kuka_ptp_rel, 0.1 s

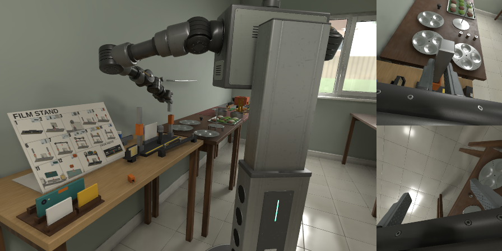R joints 116 30 -115 99 -75 20 156, 544 -250 369, 0 0 -100, 0 100 0, 110. L joints 53 69 -77 108 -12 -12 -105, 593 336 251, 72 -46 -52, -53 -85 0, 19. Torso joints 857. Camera -754 396 417, 96 -14 -23, -13 -99 4

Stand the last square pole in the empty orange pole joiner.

R: PTP_REL {A1 -0.02, A2 -0.01, A3 -0.02, A4 -0.06, A5 0.01, A6 0.01, A7 -0.05}
L: PTP_REL {A1 -0.22, A2 -0.39, A3 -0.09, A4 -0.78, A5 0.28, A6 0.58, A7 -0.39}
L: GRIP(0.2)
